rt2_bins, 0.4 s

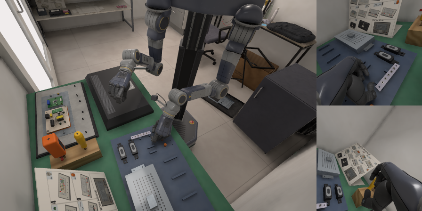R 500 -271 210, 58 0 -82, 82 0 58, 15, tips 17 26 107, 17 68 108, 7 44 74, -10 40 66, -22 39 59. L 518 -117 30, 6 -42 -91, -99 -14 0, 9, tips 18 -29 106, 18 -64 107, 6 -43 74, -10 -40 66, -22 -39 60. Base. Camera 934 -50 749, -65 -8 -75, -21 98 7

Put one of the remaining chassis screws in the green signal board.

0 128 128 128 128 128 128 216 128 128 128 128 128 128 128 128 128 128 128 128 128 128 128 128 127 121 128 128 128 230 128 128 128 128 128 128 128 128 128 128 128 128 128 128 128 128 128 128
